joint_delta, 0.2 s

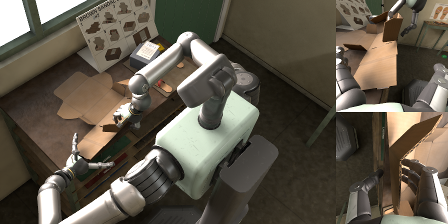R joints 76 23 -95 117 -84 -36 173, 459 -46 929, 34 6 -94, 93 16 34, 39, tips 0 -29 145, 23 28 146, 0 28 146, -23 28 147. L joints 31 59 -69 93 -19 43 123, 457 131 912, 13 -97 -20, -99 -13 0, 126, tips 0 101 126, 23 -100 130, 0 -100 130, -23 -100 130. Torso joints 817. Base. Camera -224 608 2348, 34 -47 -81, -74 -67 8

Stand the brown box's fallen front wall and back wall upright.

R529520498506526561440501t500500500i500500500m500501500r500500500 Lt500501499i500499499m500499499r500500500 B500500500
